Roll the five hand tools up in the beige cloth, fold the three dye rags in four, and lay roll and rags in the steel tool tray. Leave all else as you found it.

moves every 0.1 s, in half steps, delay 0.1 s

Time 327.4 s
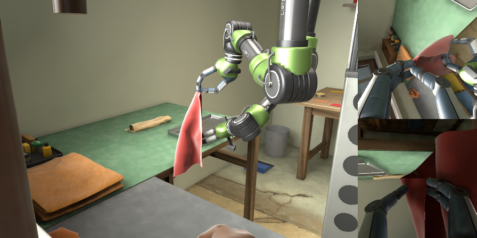C518 R519610532421542545451500413037t500472645i512527646m488527646e610540537 L520563525428568512567573488000t500495641i512485646m488485645e568540441

hold
hold
hold
hold
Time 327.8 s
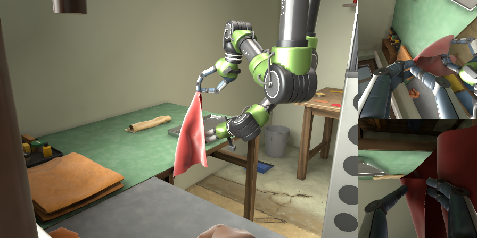C518 R519610532421542545451500413037t500472645i512527646m488527646e610540537 L520563525428568512567573488000t500495641i512485646m488485645e568540441

hold
hold
hold
hold
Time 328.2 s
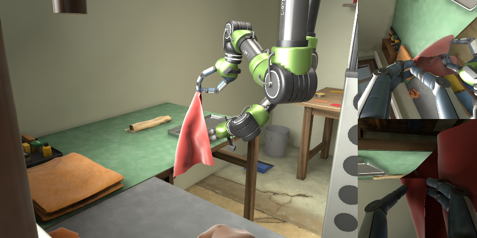C518 R519610532421542545451500413037t500472645i512527646m488527646e610540537 L520563525428568512567573488000t500495641i512485646m488485645e568540441

R501500498500502500500
R500500500500504500500
R498500499500510500500
R496498499500514500500
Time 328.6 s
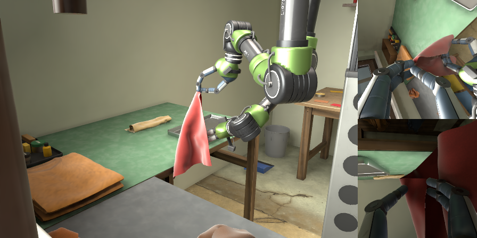C518 R519610532422542546450500414037t500472645i512527646m488527646e610540537 L520563525428568512567573488000t500495641i512485646m488485645e568540441

R494498498500518500500
R494498498500520500500
R496498499500522500500
R498498499500522500500
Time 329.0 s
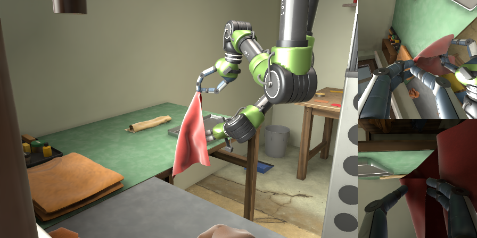C518 R518610532427542553441500419037t500472645i512527646m488527646e605539533 L520563524428568512567573488000t500495641i512485646m488485645e568540441

R498498499500522500500
R498498499500520500500
R500498500500516500500
R502498501500512500500
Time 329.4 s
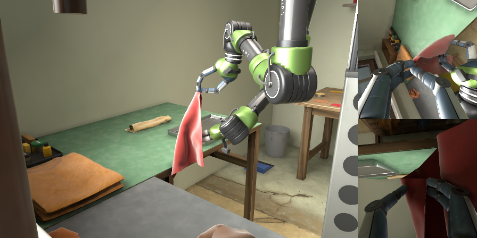C518 R517610532433542562432500427037t500472645i512527646m488527646e598536528 L520563524428568512567573488000t500495641i512485646m488485645e568540441

hold
hold
hold
hold
